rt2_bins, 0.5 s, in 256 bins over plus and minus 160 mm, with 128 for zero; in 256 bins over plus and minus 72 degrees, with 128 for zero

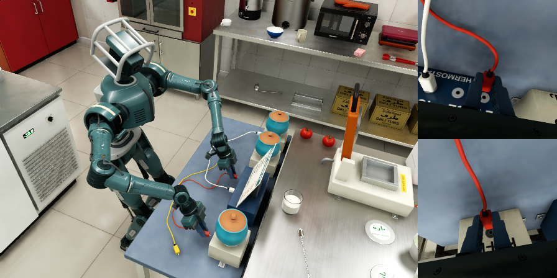R 586 -371 50, 50 -1 -87, 2 100 0, 16. L 594 -16 49, 40 -1 -92, 3 100 1, 16. Base. Camera 839 -1086 1183, -26 72 -64, 93 37 4

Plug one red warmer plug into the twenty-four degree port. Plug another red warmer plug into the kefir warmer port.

0 143 126 130 127 128 128 255 145 130 131 128 129 129 255 128 128 128
